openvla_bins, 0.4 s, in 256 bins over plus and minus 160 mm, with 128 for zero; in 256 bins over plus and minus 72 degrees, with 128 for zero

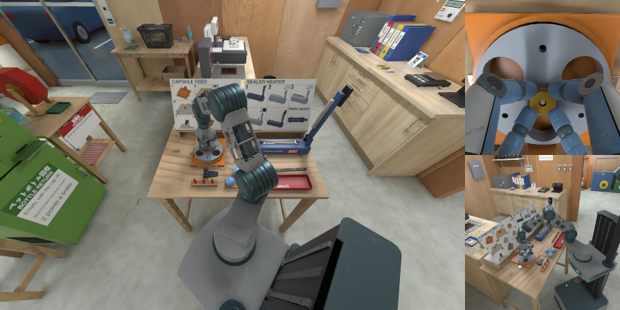R -145 -47 924, 0 64 77, -71 -54 45, 26, tips 0 -22 157, 23 0 157, 0 23 156, -23 0 157. Base. Head -52 50. Camera 745, 0 -64 -77

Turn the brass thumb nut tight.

127 128 128 128 182 192 19 128 128 128 128 128 128 128 128 128 128 128 128 128 128 128 128 128
